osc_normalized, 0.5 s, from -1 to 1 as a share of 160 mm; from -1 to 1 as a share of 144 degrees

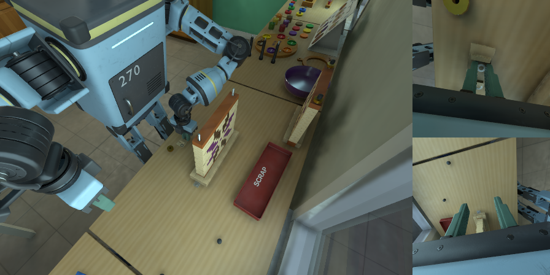R 334 -389 342, 0 2 -100, -100 0 0, 46. L 239 11 16, 0 0 -100, 100 0 0, 14. Base. Camera 600 -377 733, -31 49 -81, 86 51 -2

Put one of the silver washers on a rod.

[0.000, 0.000, 0.000, 0.000, 0.000, 0.000, 0.16, 0.031, 0.011, 0.279, 0.000, 0.000, 0.000, 1.00, 0.000, 0.000, 0.000]
